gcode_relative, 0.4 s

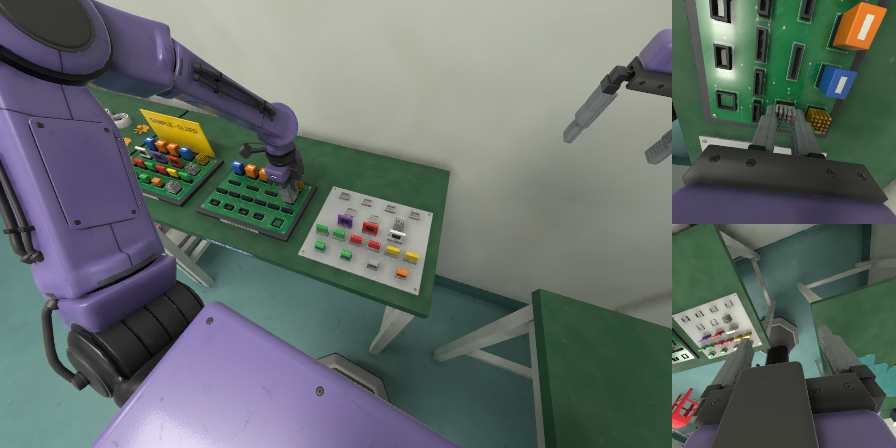R 570 -187 320, 0 0 -100, 0 -100 0, 94. L 462 355 40, 0 0 -100, 99 12 0, 24. Camera 114 33 541, 51 27 -82, 46 -89 0

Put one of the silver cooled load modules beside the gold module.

T1 G91 G1 X-0.1 Y0.3 Z0.0
T2 G91 G1 X-0.1 Y0.5 Z-12.8 A0.0 B0.0 C0.0 S0.0
